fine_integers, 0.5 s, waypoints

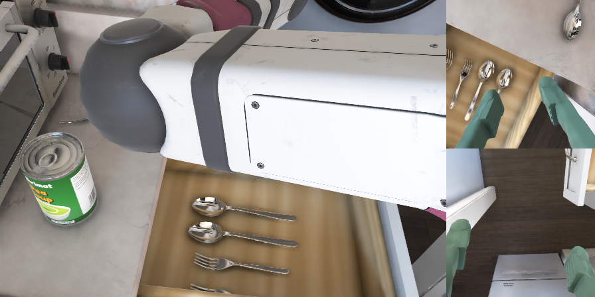R 523 64 1183, 0 0 -100, 0 100 0, 100. L 291 560 1009, -11 21 -97, 55 83 12, 40. Camera -115 377 1416, 62 19 -76, 37 -93 7
52345,6370,118302,-15,31412,1,10000,29083,56010,100946,-8333,-28468,-2607,4001

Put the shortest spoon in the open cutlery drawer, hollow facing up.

52329,6328,118311,-12,31418,-1,10000,28030,62521,99582,-11813,-23117,-5654,4001
